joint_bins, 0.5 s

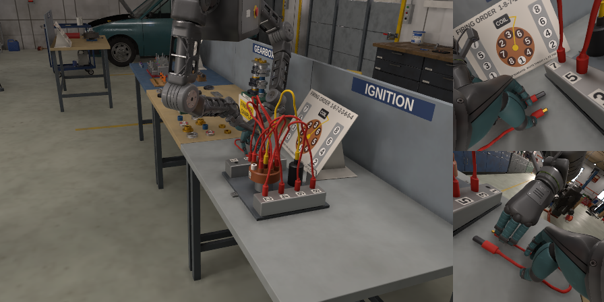R joints -46 46 -63 99 90 36 -73, -96 -142 844, -6 8 -99, 83 55 0, 28, tips 15 25 125, 21 68 126, 4 68 125, -12 69 122. L joints 6 15 -102 91 -140 58 121, -100 -43 844, -7 12 -99, 84 55 1, 25, tips 15 -27 124, 21 -67 126, 4 -67 125, -13 -67 121. Torso joints 605. Base. Camera -459 1467 1500, 27 -88 -39, -95 -30 2

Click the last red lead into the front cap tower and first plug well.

128 128 128 128 128 128 128 75 128 128 128 128 128 128 128 128 128 128 128 128 125 127 127 116 129 120 122 66 128 128 128 128 128 128 128 128 128 128 128 128 128 128 128 128
